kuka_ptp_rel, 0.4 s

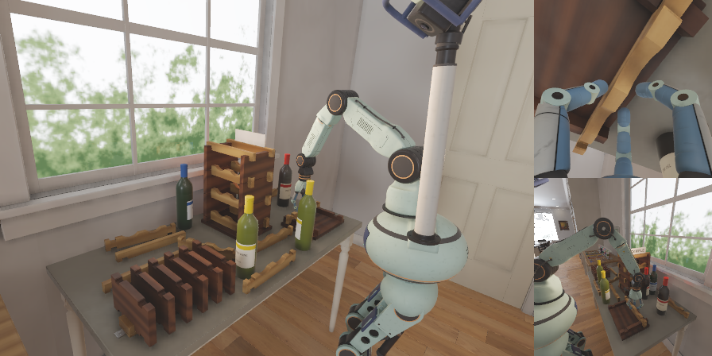R joints 28 51 97 6 30 -19, 430 -245 66, -4 2 -100, 97 -24 -5, 39, tips 0 -30 146, 22 14 145, -22 14 145. Torso joints 303. Base. Camera 13 1126 663, 40 -87 -30, -90 -44 7

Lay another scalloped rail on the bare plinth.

PTP_REL {A1 -0.02, A2 -8.52, A3 -1.75, A4 -3.46, A5 9.29, A6 2.61}
GRIP(47.3)
SET_index({index_x 1.1, index_y -0.1, index_z 0.5})
SET_middle({middle_x -1.1, middle_y 0.0, middle_z 0.5})
